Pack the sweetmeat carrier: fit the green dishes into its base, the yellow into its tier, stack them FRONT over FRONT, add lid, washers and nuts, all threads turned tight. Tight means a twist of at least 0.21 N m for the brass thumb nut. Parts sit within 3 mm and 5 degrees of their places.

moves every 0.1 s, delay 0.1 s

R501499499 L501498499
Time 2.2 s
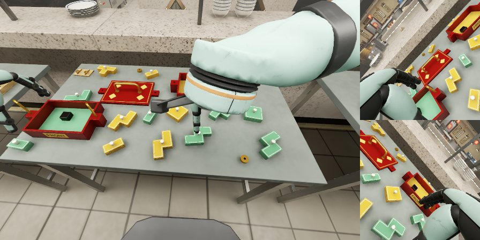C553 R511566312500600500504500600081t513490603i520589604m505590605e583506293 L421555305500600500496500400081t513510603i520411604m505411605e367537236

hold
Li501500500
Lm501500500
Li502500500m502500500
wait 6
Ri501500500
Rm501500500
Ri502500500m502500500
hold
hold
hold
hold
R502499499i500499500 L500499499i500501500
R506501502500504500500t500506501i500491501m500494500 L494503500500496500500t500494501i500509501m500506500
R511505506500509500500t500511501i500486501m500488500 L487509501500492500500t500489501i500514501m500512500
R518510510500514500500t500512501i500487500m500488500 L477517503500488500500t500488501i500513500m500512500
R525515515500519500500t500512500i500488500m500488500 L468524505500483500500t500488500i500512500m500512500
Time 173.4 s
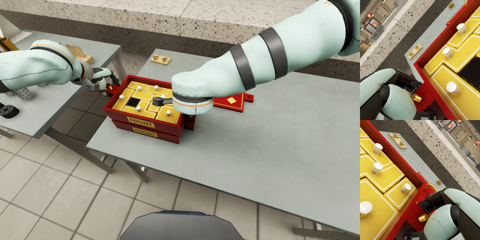C557 R511590326500600501528499596030t512517604i520560606m505560606e569509296 L441590347500600501472501404030t513483604i520440605m505440606e380534273

R501502498 L501501499
R501502498 L501501498
R501500499 L501500498
hold
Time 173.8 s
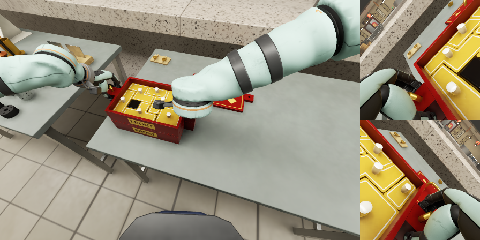C557 R511593326500600501528499596030t513517604i520560606m505560606e568510296 L441593347500600501472501404030t513483604i520440605m505440606e380536273

hold
R501499498t502521494i499489497m500490496 L501499498t502479494i498511497m500510496
Rt501507499i500496499m500496499 Lt501493499i499504499m500504499
Rt500499500i500501500m500501500 L501498499t500501500i500499500m500499500
Rt500498500i500501500m500501500 L501498499t500501500m500499500
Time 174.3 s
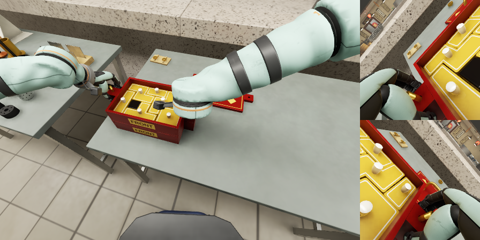C557 R511593327500600501528499596033t513517604i521562606m505562606e568511297 L441593347500600501472501404033t513484605i520439605m506439606e380536274

Rt500498500i500501500m500501500 Lt500501500i500498500m500498500
R501498499t500498500i500502500m500502500 Lt500502500i500498500m500498500
Rt500495500i500505500m500505500 Lt500505500i500495500m500495500
Rt500495500i499506500m500506500 Lt500505500i500495500m500495500
Rt500497500i499504500m500503499 Lt500503500
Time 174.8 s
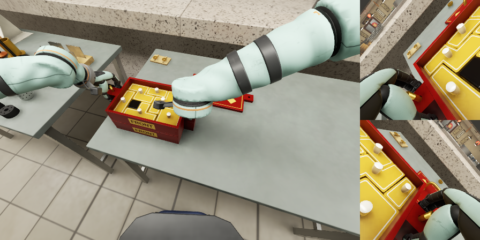C557 R511593327500600501528499596041t512513604i521566606m505566606e568511297 L441593347500600501472501404040t513488605i520435605m506435606e380536274

hold
Ri500500499 Lt500499500
hold
R501497499 L501496499
R501489499 L501489499
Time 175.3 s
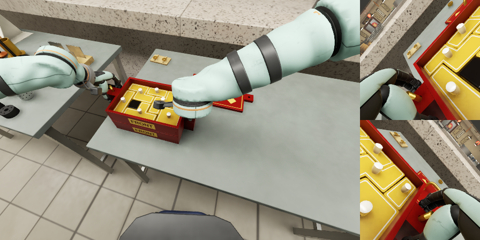C557 R511593327500600501528499596045t512511604i520568605m505568605e568511297 L441593347500600501472501404044t513489605i520433605m506433606e380536274

R502479499 L502481498
R506469500 L509474496
R513464505501500501500t500498500i500502500m500502500 L519470495t500502500i500498500m500498500
R531474514501500503500 L535474496
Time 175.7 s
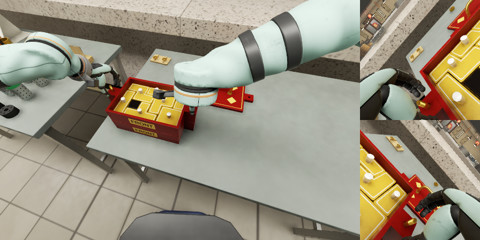C557 R514581328499600501528499596046t512510604i520568605m505568605e574504293 L445583346500600501472501404044t513489605i520432605m506432606e382532275

R548488523501500505500 L549480499i500498500e525495531
R556496528501500505500 L555487509
R557498528502501505500 L555493517
R556499527502501505500 L552496522
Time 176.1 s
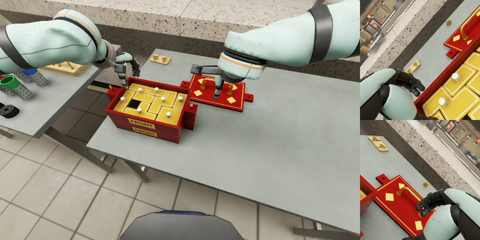C557 R533578338493600502528500596048t512509604i520570605m505569605e590505287 L464577349500600501472500404047t513491605i520431605m506431606e390531286

R555500526502500504500 L551497524
R553507526502500504500 L550499525
R550517525502501504500 L549503526501501499500
R544530522501501504500 L545513529
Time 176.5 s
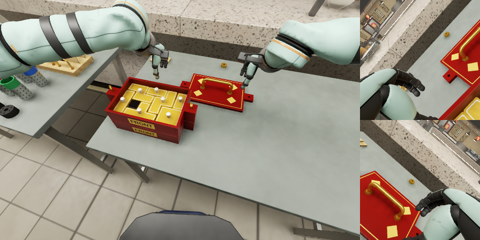C557 R556581350486599505529500596048t512509604i520570605m505569605e608512279 L487577360500600500472500404048t513491605i520430605m506431606e411533301

R536541518501500503500 L539523530
R527545513501500502500 L528535528
R520543510501500502500 L518543526
R512533506 L510544523
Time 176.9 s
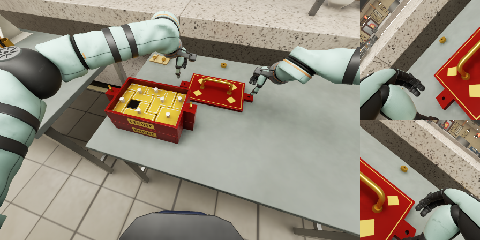C557 R571599358481598505529501596048t512509604i520570605m505570605e613523277 L502590373500600500471500404048t513491605i520430605m506431606e431541307

R507521503501500501500 L505541519501500500500
R503509501 L502531513
R500501499501501500500 L501520508
L499510504
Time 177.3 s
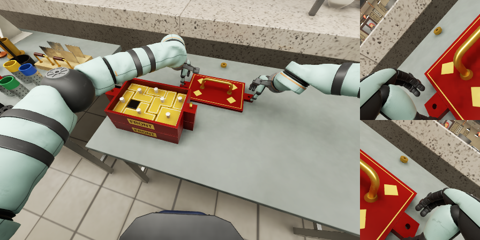C557 R575608360480598506529500596048t512509604i520570605m505570605e614530279 L506606380499600500471500404048t513491605i520430605m506431606e443552308

hold
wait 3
L499498498
R498498500
R497497500
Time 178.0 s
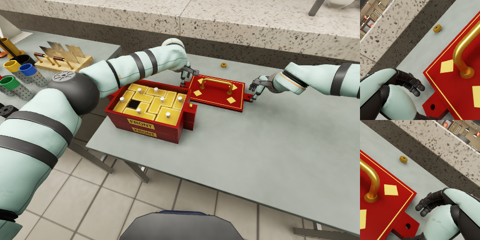C557 R575608360480598506530500596048t512509604i520570605m505570605e614530279 L506607381500600501471500404048t513491605i520430605m506431606e445554307

hold
hold
hold
R499504498 L498503498499501499500
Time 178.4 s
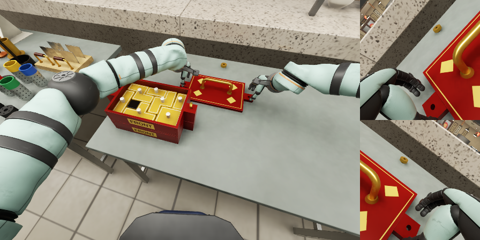C557 R574607360480598506530500596048t512509604i520570605m505570605e614530279 L506607381500600501471500404048t513491605i520430605m506431606e445554307

R500509498500499499500 L498508498e504504499
R500510499 L498511498e506504499
R499509499 L498509499
R499505499 L499504498
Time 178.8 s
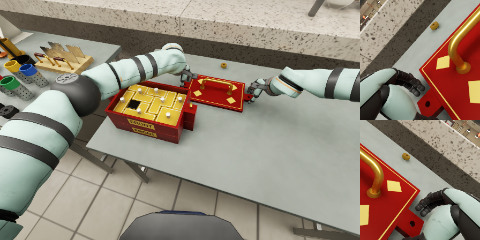C557 R575612360480598506529500596048t512509604i520570605m505570605e614532280 L505612381500600500470500405048t513491605i520430605m506431606e445555307

R499500499500500500500 L499500498
hold
Rt500503500i500497500m500498500 Lt500497500i500503500m500503500
Rt500505500i500495500m500495500 Lt500495500i500505500m500506500
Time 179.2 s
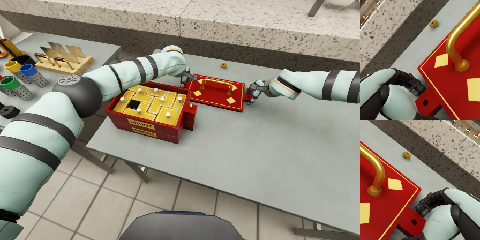C557 R574613360480598506529500596048t512509604i520570605m505569605e613533281 L505613382500600500470500404047t513491605i520430605m506431606e446556307

Rt500505500i500495500 Lt500495500i500505500
Rt500505500i500495500m500495500 Lt500496500i500505500m500506500
Rt500504500i500496500m500495500 Lt500496500i500505500m500506500
Rt500504500i500496500m500495500 Lt500496500i500505500m500506500
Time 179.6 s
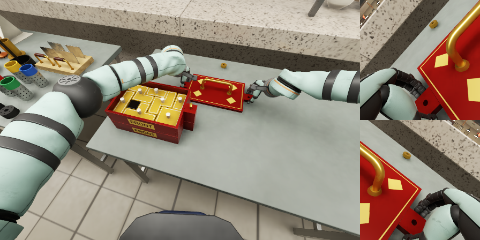C557 R574613360480598506529500596037t513514605i520564605m505564605e613533281 L505613382500600500470500404036t513486605i520437605m506438606e446556307

Rt500504500i500496500m500496500 Lt500499500i500505500m500501499
Rt500501500i500500501m500499500 Li500501500m500502499
Rt501507499i500498500m500498499 Lt500493498i500502499m500504498
Rt501512498i499496499m500496499 Lt501487498i499504499m499507498
Rt501514497i499494498m500494498 Lt501485497i499506499m499508498
Rt501514497i499493499m500492498 Li499506499
Lt501486497i499507499
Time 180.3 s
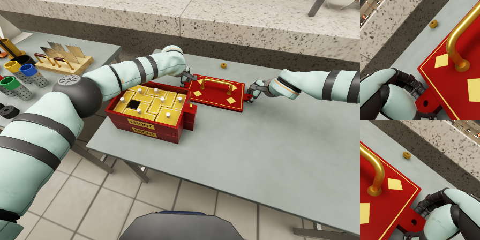C557 R574613360480598506529500596031t513518604i520561605m506561605e613533281 L505613381500600500470500405031t513484604i520440606m505440605e446556307

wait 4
L497498498
hold
hold
hold
R499490498 L498489499
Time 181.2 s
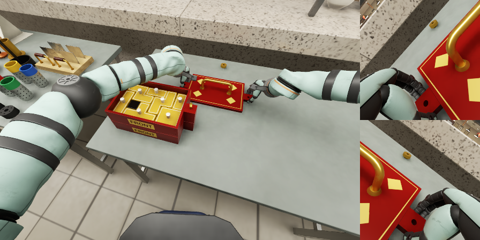C557 R574613360480598506529500596031t513517604i520561605m506561605e613533281 L505613381501600500470500405031t513484604i520440606m505440605e445556307

R498480497 L497479498
R495469496 L493469495
R491461494 L490462493
R489457493 L489457493
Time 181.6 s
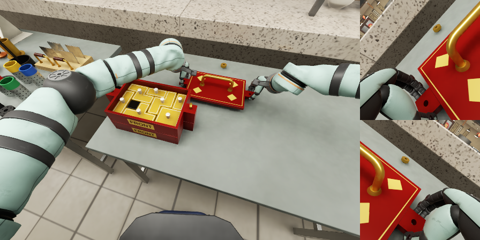C557 R573606359480598506529500596031t513517604i520561605m506561605e614529279 L504606381500600500470500405031t513484604i520440606m505440606e442552307

R489457493 L488457492
R488458493e496479495 L487457492
R487460492e495480496 L486459492t500486497
R482462489e494482497 L481461489e481480497
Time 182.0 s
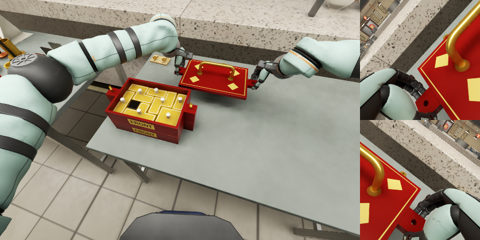C557 R569589357480598506529500596031t513517604i520561605m506561605e614521276 L499589378501600500470500405031t513484604i520440606m505440606e434543308

R476467487 L475467486
R470471485 L469471484
R466481481 L466481480
R464487480 L463488480
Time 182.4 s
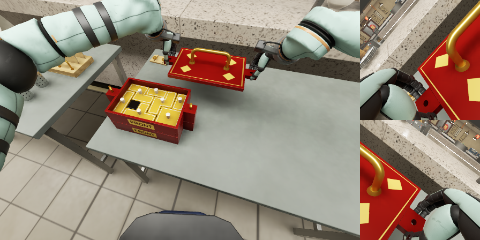C557 R559575352480598506529500596031t513517604i520561605m506561605e612513274 L489574373501600500470500404031t513484604i520440606m505440606e422535305

R463493480 L462493479
R463497480 L462496479
R463498480500499500500 L462498479
R464498479 L462498479499499500500
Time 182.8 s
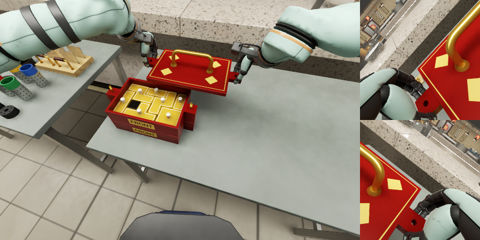C557 R543572343481598506529500596031t513517604i520561605m506561605e606509278 L474572364501600500470501404031t513484604i520440606m505440606e406533298

R464499479 L462498478
R464501480 L462501478
R464503480 L463503479500500501500
R465506480e469497515 L464506480
